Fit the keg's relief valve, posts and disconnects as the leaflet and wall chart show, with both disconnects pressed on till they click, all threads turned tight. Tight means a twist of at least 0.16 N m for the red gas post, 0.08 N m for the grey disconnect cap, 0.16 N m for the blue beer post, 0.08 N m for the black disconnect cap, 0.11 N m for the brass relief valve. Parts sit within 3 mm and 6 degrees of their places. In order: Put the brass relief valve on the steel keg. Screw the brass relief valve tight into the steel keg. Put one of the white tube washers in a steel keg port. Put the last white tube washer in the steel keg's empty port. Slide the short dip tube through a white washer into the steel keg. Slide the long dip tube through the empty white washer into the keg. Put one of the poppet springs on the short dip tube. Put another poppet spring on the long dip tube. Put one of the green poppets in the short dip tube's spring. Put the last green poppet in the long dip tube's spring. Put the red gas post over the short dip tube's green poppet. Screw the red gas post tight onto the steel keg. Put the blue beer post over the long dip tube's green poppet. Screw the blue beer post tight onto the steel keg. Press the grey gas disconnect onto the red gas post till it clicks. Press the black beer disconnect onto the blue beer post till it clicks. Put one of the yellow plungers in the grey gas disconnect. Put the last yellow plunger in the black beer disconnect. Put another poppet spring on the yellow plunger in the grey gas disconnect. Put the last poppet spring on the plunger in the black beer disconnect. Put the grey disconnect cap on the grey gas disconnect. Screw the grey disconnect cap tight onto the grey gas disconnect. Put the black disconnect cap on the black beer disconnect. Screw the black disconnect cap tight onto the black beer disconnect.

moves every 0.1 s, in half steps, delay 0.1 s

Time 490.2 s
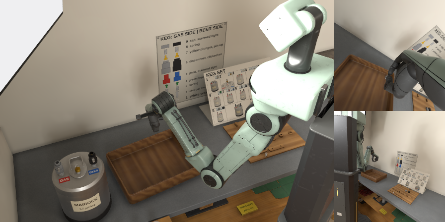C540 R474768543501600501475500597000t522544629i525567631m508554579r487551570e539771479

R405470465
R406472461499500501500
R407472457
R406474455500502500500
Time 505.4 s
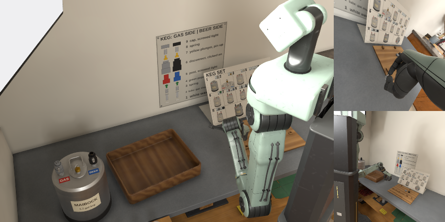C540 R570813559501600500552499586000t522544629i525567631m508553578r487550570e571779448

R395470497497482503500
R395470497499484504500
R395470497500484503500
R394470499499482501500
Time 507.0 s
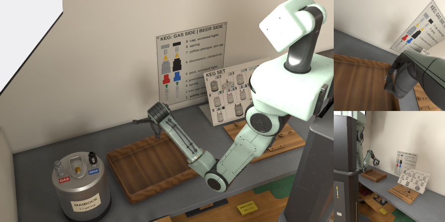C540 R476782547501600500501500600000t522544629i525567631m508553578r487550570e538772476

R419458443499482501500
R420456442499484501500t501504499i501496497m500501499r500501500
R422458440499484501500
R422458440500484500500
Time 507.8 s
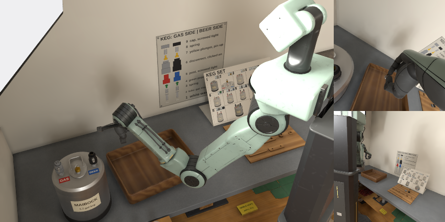C540 R440763521501600501476500597000t522544629i525566630m508554577r487551569e513760472

R422458440499482501500
R423458442499482501500
R429462447499486501500
R439470454499488501500
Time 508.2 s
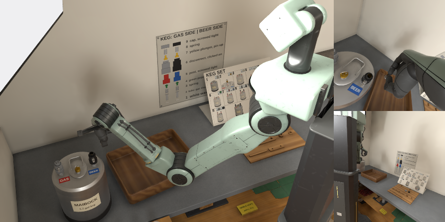C540 R425755509501600500465500594000t522544629i525566630m508554577r487551569e503753469

R465494474
R488514492500496503500
R500516500
hold
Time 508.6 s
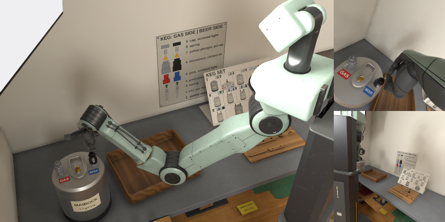C540 R416753502501600500459500591000t522544629i525566630m508554577r487551569e499749466

hold
hold
hold
hold
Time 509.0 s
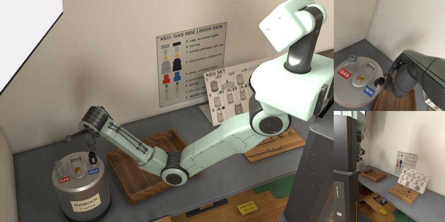C540 R416754502500600500459500591000t522544629i525566630m508554577r487551569e499750466

hold
R504510501493500502500
R506520503487500502500
R504522504487500502500
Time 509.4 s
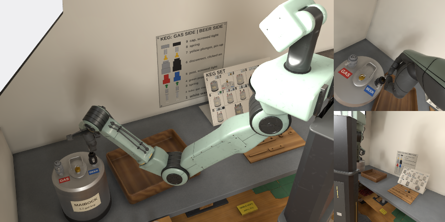C540 R417756502499600495459504591000t522544629i525566630m508554577r487551569e500751468

R503518503
R501510499497502500500
hold
hold
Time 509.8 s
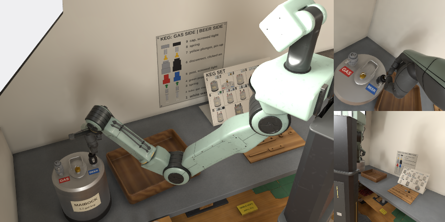C540 R417758502498600492460507591000t522544629i525566630m508554577r487551569e501751468

hold
hold
R500506503
R499512501
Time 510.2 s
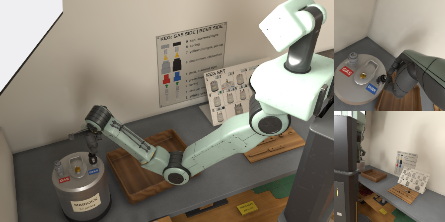C540 R417759502498600492460507591000t522544629i525566630m508554577r487551569e502752468

R499514501
R500514500
R500514500
R500512500
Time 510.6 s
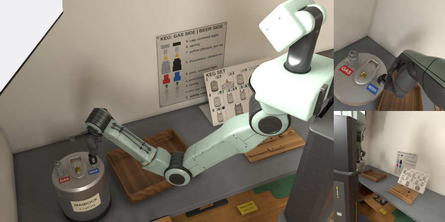C540 R417762502499600492460507591000t522544629i525566630m508554577r487551569e502752468

hold
R500502500
Rt500505497i500497499
hold
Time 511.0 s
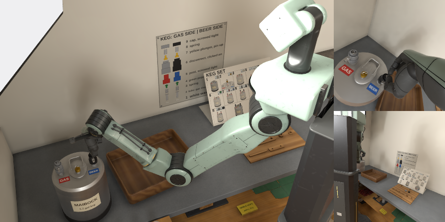C540 R417763502499600492460507591000t522544629i525566630m508554577r487551569e503753468

hold
Rt500502499i500498499
Rt500500501i500500499
Rt500499500
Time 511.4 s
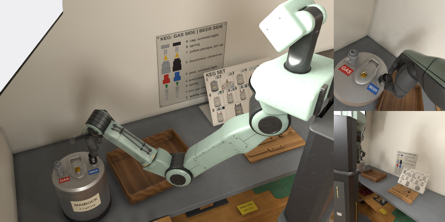C540 R417763502499600492460507591000t522544629i525567631m508554577r487551569e503753468

Rt500498500i500501499
Ri500502500
Rt500496500i499505500m500499504r500499504
Rt500496500i499506501m500499508r500499506
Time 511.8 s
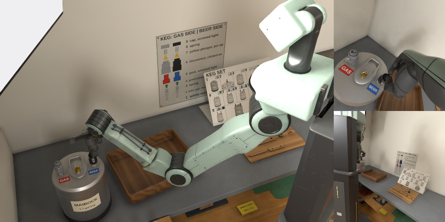C540 R417763502499600492460507591000t522542629i525568630m508554577r487551570e503753468

Ri499504500m500499509r500499506
Rm500500507r500499506
Rm500500503r500499504
Rm500500502
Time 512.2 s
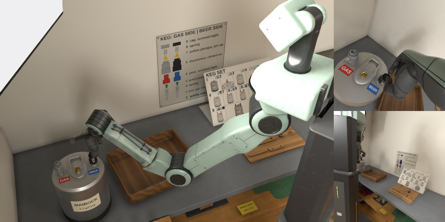C540 R417763502499600492460507591006t522538629i524573630m508552588r487549578e503753468

Rt501501499
Rr500500501
Rt500501500m500500501
hold
Rt500499502i500502503m499500502
Rt500491510i498512512m499501511
Rt500473519i499529519m498516539
Rt501462517i503542514m498551555
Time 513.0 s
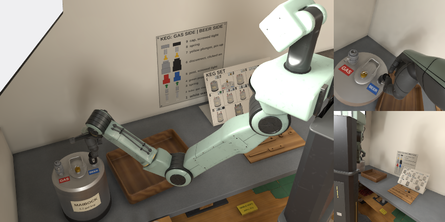C540 R417763502499600492460507591015t522533636i522582640m507552598r487549580e503753468

Rt500462508i508535505m499567544
Rt498474500i507520499m502554518
Rt497487498i505508499m503527502
hold
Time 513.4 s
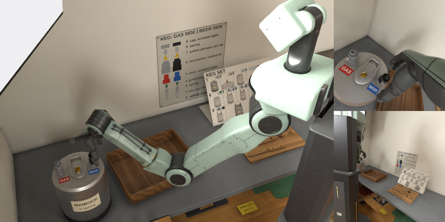C540 R417763502499600492460507591109t522492649i529623650m506616651r487549580e503753468

Rm501504500
hold
Rm500501500
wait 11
R515488508500498500500t499506501i500496501m500498500
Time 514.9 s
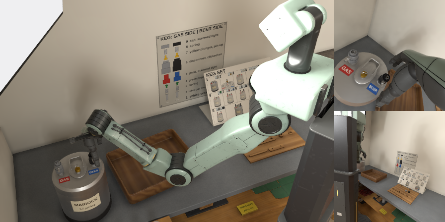C540 R417763502499600492460507591115t520487647i531626649m509626650r487549580e503753468

R535480518t499510501i500492501m500495500
R560496532500498500500t500512501i500490501m500491500
R582516544500496500500t500511500i500490500m500490500
R592524547t500510500i500490500m500489500
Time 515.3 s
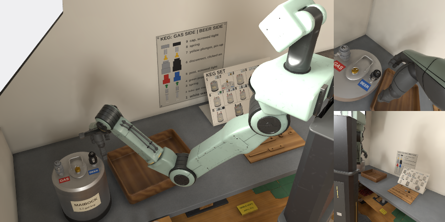C540 R429763509498600492458506590096t520501649i531614650m508617650r487549580e511759471

R592524547501498499500t500510500i500490500m500490500
R592524547501496499500t500510500i500490500m500489500
R592526547501496499500t500511500i500490500m500489500
R590526549501496499500t500511500i500490500m500489500
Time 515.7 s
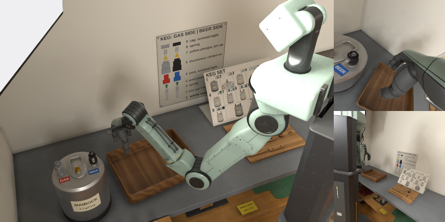C540 R447767518498600493455506589073t520512649i531602650m508605650r487549580e523766473

R590524549t500510500i500489500m500490500
R592524548501498499500t500509500i500489500m500490500
R592526548501496499500t500508500i500489500m500489500
R590526546501496499500t500507500i500494500m500493500
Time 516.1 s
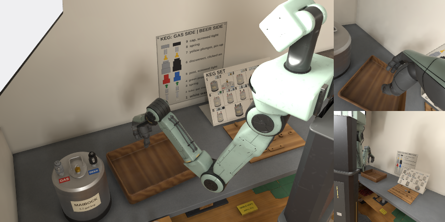C540 R468773529498600493453505588047t519524649i531588650m508591650r487549580e538772475

R592526548501498499500t500502500i500496500m500495500
R590524549501498499500t500499500m500499500
R590524546501496499500t500503499i500497499m500497499r500500499
R592526548501496499500t500501500i500500499m500498500r500499500
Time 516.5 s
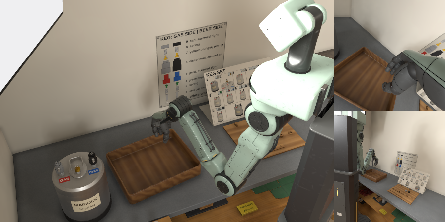C540 R488778540499600494451505587038t519527649i531583650m508585650r487549580e552776473

R592524548503498500500t500502500i500499500m500499500
R592524548503498500500t500504500i500498500m500498500r500500498
R592526548501496499500t500501500i500501500m500499500r500501500
R590526549501496499500t500499500r500500501
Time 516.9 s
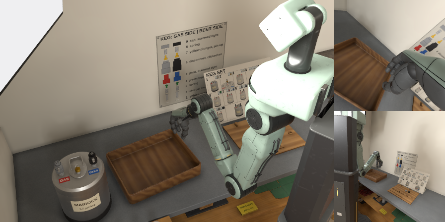C540 R509784551499600495448504585031t520531649i531581650m508583650r487548579e561778470

R589524548503498497500t500498500i500502500
R590524546503498497500
R590524546501496499500
R592524548501496499500
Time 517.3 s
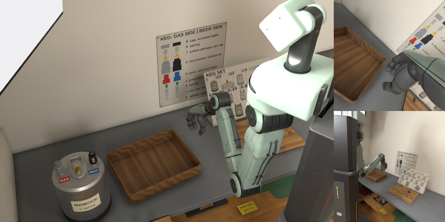C540 R529790561499600496446503584034t519530649i531583650m508583650r487548580e566778470

R590524549
R590524549503498500500
R592524548503496500500
R590526546
